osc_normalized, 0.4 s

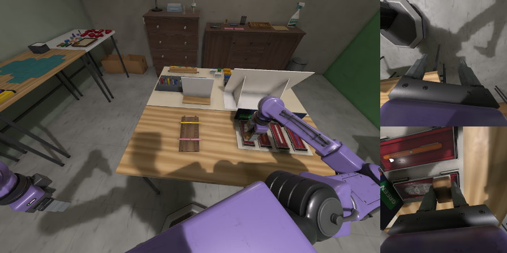R 336 -476 57, 0 0 -100, -87 49 0, 37. L 360 341 143, 0 0 -100, 78 63 0, 75. Base. Head -24 52. Camera 119 -30 613, 57 -25 -78, -40 -92 0

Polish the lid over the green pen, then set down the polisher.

[0.473, -0.262, -0.006, 0.000, 0.000, 0.000, 0.43, 0.000, 0.000, 0.000, 0.000, 0.000, 0.000, -0.59, 0.000, 0.000, 0.000, 0.000, 0.000]
